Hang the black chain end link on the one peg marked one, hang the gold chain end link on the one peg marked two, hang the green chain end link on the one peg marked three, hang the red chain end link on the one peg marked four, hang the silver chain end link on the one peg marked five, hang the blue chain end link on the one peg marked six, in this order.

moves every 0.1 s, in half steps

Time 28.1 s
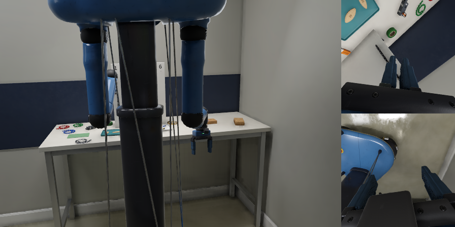C513 R544642600500599485593505537094e525571532 L402567649471564571426438526013e420571538

L478560482494438438500
L477558483495436441500
L479558484492434446500
L480556483492434451500
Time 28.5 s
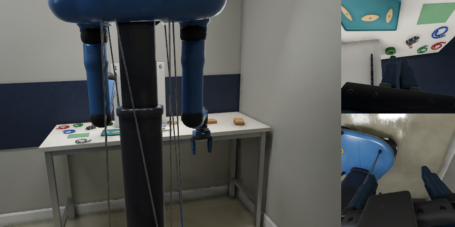C513 R544642600500599485593505537094e525571532 L398580645472580554404477484013e420571543

L485542485495446463500
L490528490497462476500
L496514495498480487500
hold
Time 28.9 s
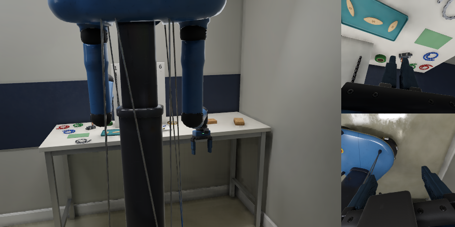C513 R544642600500599485593505537094e525571532 L396586643473585545408492461013e420571546

L500500500500498500500
hold
hold
hold
B502497499
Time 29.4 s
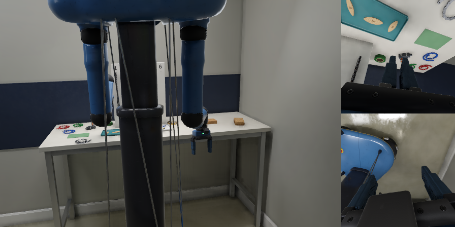C513 R544642600500599485593505537094e525571532 L396586643473585545409492460013e420571546

B506490496
B511482492
B516474489
B520467487
